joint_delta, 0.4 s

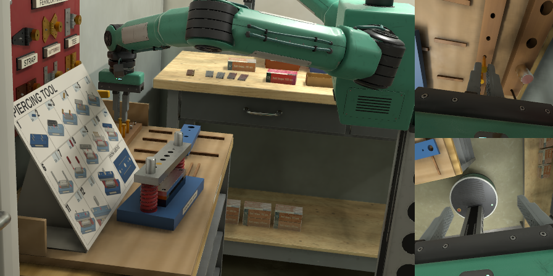R joints 120 51 -86 124 -59 101 -104, 410 -203 341, 0 1 -100, 0 -100 -1, 110. L joints 102 27 -113 77 -75 76 -42, 696 167 109, 0 0 -100, 100 3 0, 10. Torso joints 614. Base. Camera 253 1670 566, 13 -94 -31, -99 -16 6

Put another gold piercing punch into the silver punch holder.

L553599500594502532492490
